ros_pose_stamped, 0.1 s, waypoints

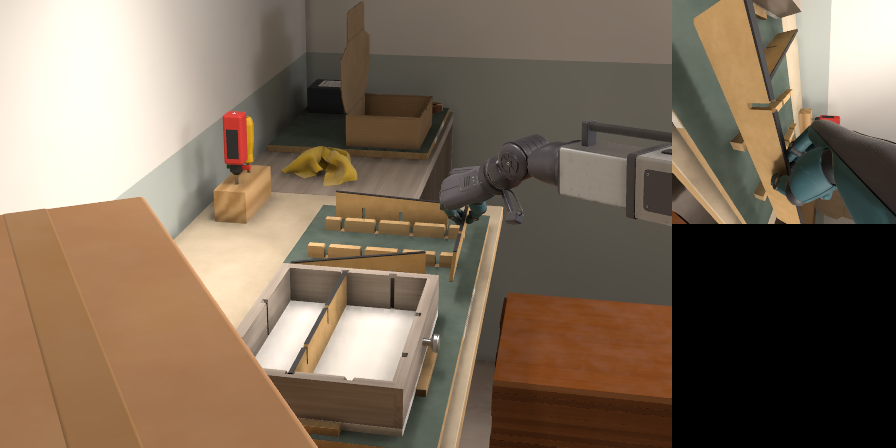R 471 -629 108, -18 -67 -72, 97 -22 -3, 1, tips 15 39 123, 21 56 121, 4 54 121, -9 31 78, -18 32 71. Base. Camera 736 1090 745, -2 -94 -35, -100 2 -1
pose: {position: {x: 0.4715, y: -0.6288, z: 0.1080}, orientation: {x: 0.721, y: 0.584, z: -0.302, w: 0.220}}
gripper: {position: 0.0009}
thumb: {thumb_x: 0.0154, thumb_y: 0.0390, thumb_z: 0.1228}
index: {index_x: 0.0208, index_y: 0.0556, index_z: 0.1212}
middle: {middle_x: 0.0044, middle_y: 0.0542, middle_z: 0.1212}
ring: {ring_x: -0.0085, ring_y: 0.0314, ring_z: 0.0785}
little: {little_x: -0.0185, little_y: 0.0320, little_z: 0.0710}
base: {forward: 0.0000, left: 0.0000, turn_left: 0.000}

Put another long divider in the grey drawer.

pose: {position: {x: 0.4714, y: -0.6295, z: 0.1575}, orientation: {x: 0.721, y: 0.584, z: -0.302, w: 0.220}}
gripper: {position: 0.0000}
thumb: {thumb_x: 0.0173, thumb_y: 0.0556, thumb_z: 0.1163}
index: {index_x: 0.0203, index_y: 0.0462, index_z: 0.1180}
middle: {middle_x: 0.0039, middle_y: 0.0474, middle_z: 0.1176}
ring: {ring_x: -0.0086, ring_y: 0.0314, ring_z: 0.0778}
little: {little_x: -0.0181, little_y: 0.0322, little_z: 0.0706}
base: {forward: -0.0004, left: 0.0005, turn_left: 0.000}
